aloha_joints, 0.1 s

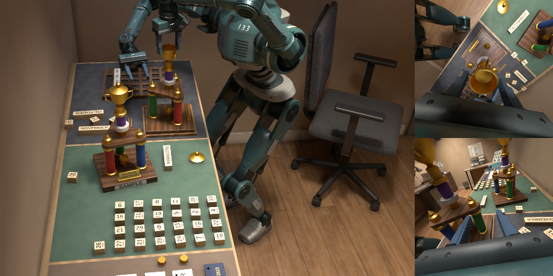R joints 66 77 -86 113 -18 33 -94, 436 -178 172, 31 91 -27, 95 -32 -1, 54. L joints 139 1 -112 85 -38 80 155, 377 -62 331, 0 -1 -100, 100 -7 0, 67. Torso joints 330. Base. Camera 1368 1315 1202, -53 -60 -60, -77 63 4
[2.427, 0.011, -1.960, 1.476, -0.663, 1.396, 2.707, 0.61, 1.159, 1.347, -1.498, 1.972, -0.307, 0.576, -1.636, 0.50, 0.330, 0.000, 0.000, 0.000]

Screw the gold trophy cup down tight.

[2.423, 0.015, -1.938, 1.459, -0.670, 1.425, 2.641, 0.61, 1.159, 1.348, -1.498, 1.972, -0.307, 0.576, -1.636, 0.50, 0.330, 0.000, 0.000, 0.000]
